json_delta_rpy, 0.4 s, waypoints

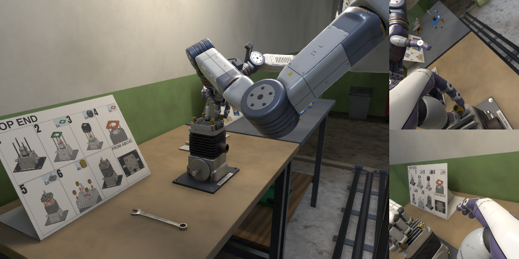R 490 -161 252, -7 82 -57, 100 9 0, 96, tips 15 -20 119, 21 114 120, 4 115 121, -13 115 117, -28 112 97. L 461 -5 214, 0 0 -100, 25 97 0, 0, tips 6 -37 125, 25 -54 125, 7 -45 69, -10 -41 62, -22 -41 56. Base. Camera 269 975 469, 26 -92 -29, -96 -28 0

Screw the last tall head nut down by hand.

{"right": {"position": {"x": 0.1, "y": 0.0, "z": -0.1}, "thumb": {"thumb_x": 0.9, "thumb_y": -0.5, "thumb_z": 0.0}, "index": {"index_x": -0.1, "index_y": 0.1, "index_z": -0.7}, "middle": {"middle_x": 0.0, "middle_y": 0.5, "middle_z": 0.3}, "little": {"little_x": 0.0, "little_y": 0.3, "little_z": 0.4}}, "left": {"position": {"x": -0.1, "y": -0.5, "z": -0.6}, "grip": 0.08, "thumb": {"thumb_x": 7.4, "thumb_y": 6.4, "thumb_z": -0.7}, "index": {"index_x": -7.1, "index_y": -7.8, "index_z": -0.9}, "middle": {"middle_x": 0.0, "middle_y": 0.0, "middle_z": -0.8}, "ring": {"ring_x": 0.0, "ring_y": 0.0, "ring_z": 0.2}, "little": {"little_x": 0.3, "little_y": 0.0, "little_z": 0.0}}, "base": {"forward": -0.1, "left": -0.2, "turn_left": 0.0}}
